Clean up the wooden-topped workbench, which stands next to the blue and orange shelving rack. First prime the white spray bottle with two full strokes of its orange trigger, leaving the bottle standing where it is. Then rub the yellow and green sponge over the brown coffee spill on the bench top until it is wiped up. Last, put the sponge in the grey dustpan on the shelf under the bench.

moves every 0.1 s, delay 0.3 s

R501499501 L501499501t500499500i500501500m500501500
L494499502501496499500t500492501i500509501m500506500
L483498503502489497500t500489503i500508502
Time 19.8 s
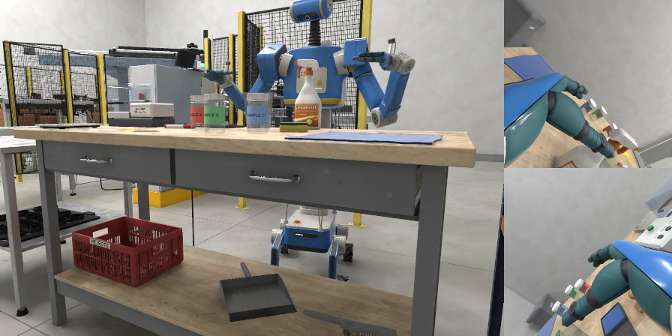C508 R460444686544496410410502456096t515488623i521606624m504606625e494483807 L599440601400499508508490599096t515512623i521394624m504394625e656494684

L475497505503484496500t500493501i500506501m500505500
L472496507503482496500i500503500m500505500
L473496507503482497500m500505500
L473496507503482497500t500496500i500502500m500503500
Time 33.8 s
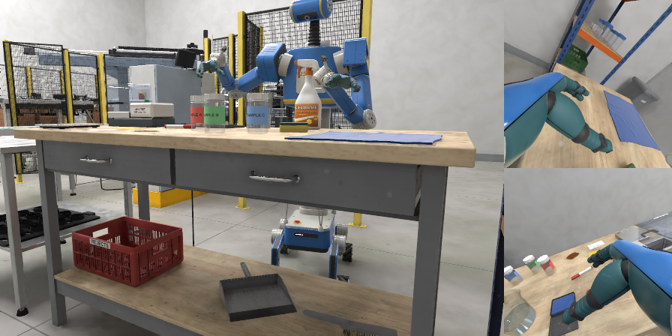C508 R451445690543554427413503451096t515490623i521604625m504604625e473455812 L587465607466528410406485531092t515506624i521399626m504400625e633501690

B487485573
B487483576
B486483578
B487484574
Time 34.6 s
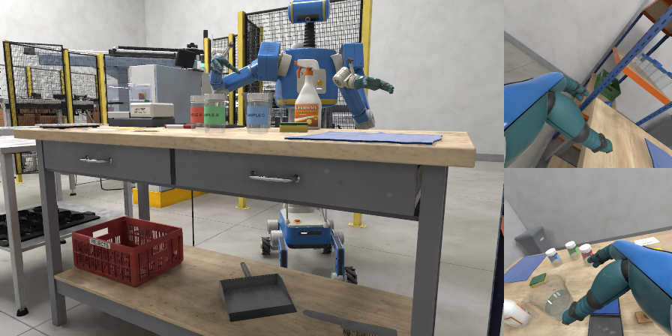C508 R475445658566554448437503422096t515490623i521604625m504604625e451455780 L631465630501528404401485495092t515506624i521399626m504400625e645501722

B497497518
B499497511
B499494515
B499488528
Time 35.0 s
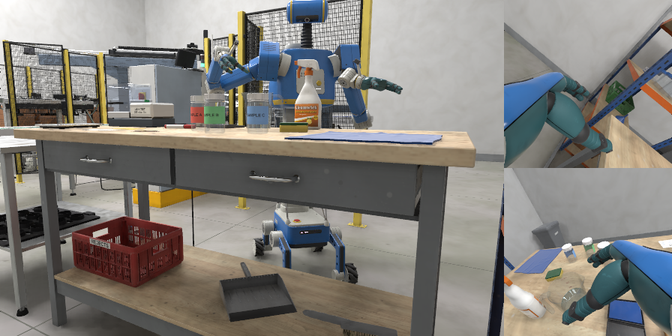C508 R485445649572554457447503415096t515490623i521604625m504604625e446455766 L644465641513528405403485483092t515506624i521399626m504400625e646501736

B498482543
B498477556
B498473567
B498470573
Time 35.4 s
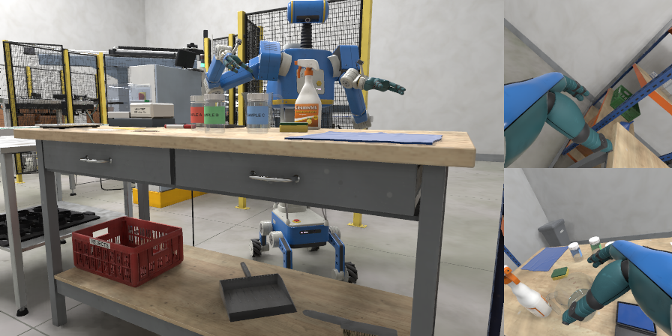C508 R490445644574554461452502412096t515490623i521604625m504604625e444455759 L649465645518528406404485477092t515506624i521399626m504400625e645501740

B498468578
B498469577
B498471574
B497474567
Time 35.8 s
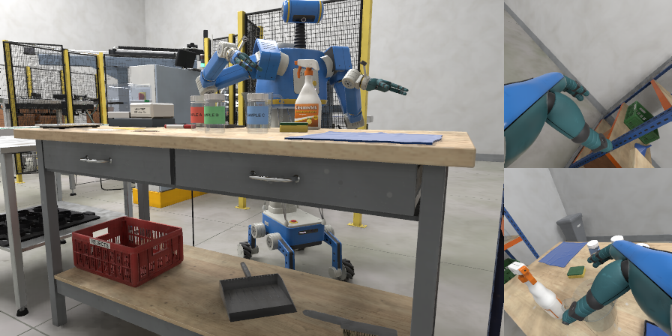C508 R504445629581554476470502405096t515490623i521604625m504604625e438455735 L660465661536528411410485459092t515506624i521399626m504400625e639501752

B498477557
B498482545
B499488531
B499494515
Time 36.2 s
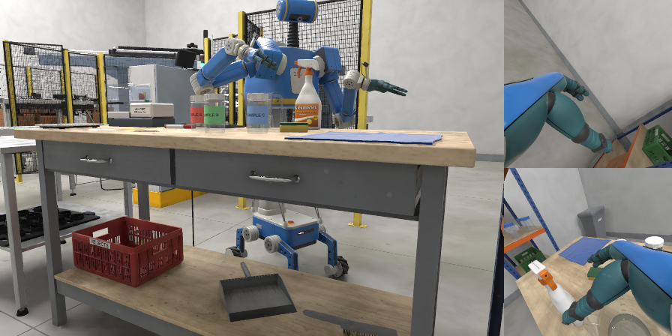C508 R522446616584554493490503401096t515490623i521604625m504604625e436455706 L668465679553529420420485441092t515506624i521399626m504400625e629501765

hold
hold
hold
hold
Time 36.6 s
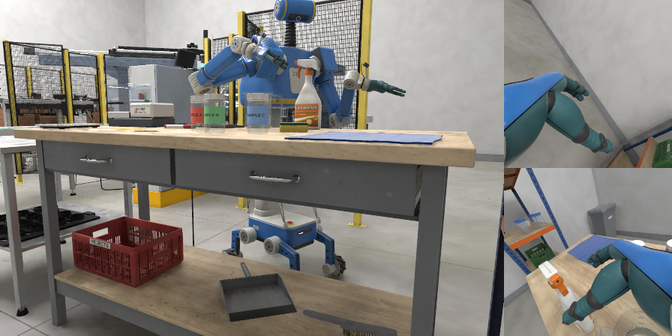C508 R530446613584554499497503400096t515490623i521604625m504604625e437455693 L671465686559528425425485436092t515506624i521399626m504400625e624501770

hold
R499512483501502507500
R500525466501503515500
R501533454501504520500
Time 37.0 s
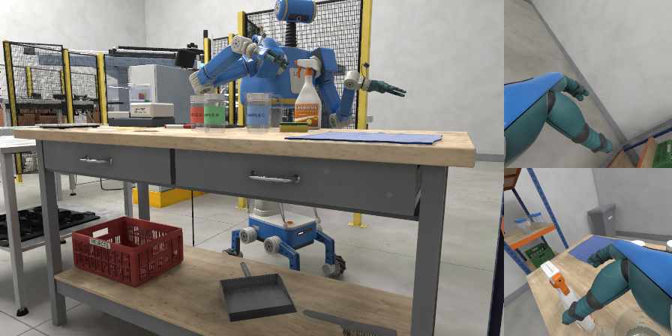C508 R530445613584554499497502400096t515490623i521604625m504604625e437455693 L671465687559528425425485436092t515506624i521399626m504400625e624501770

R501533452501504520500
R500530452501505520500
R500527453501505520500
R499523452501505521500
